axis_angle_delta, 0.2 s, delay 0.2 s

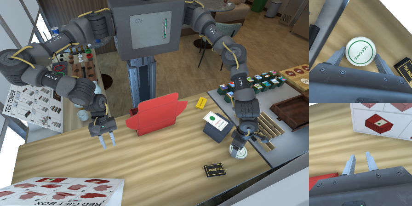R 514 -342 121, 47 2 -88, 3 -100 0, 32. L 708 272 21, 17 8 -98, 42 -91 0, 87. Base. Camera 906 -267 787, -63 23 -74, 34 94 1

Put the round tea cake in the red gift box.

right position: 0.0 0.0 0.0
left position: -0.2 -0.1 5.1; gripper: 8.2
base: 0.0 0.0 0.0
